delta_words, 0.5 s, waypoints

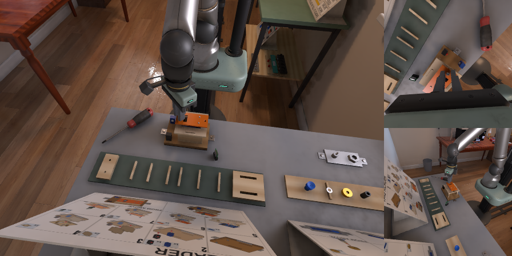R -25 491 414, 0 100 -1, -56 1 83, 14. Camera 1359, 2 80 59, 100 -3 0

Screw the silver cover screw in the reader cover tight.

R right 0 ccw 68
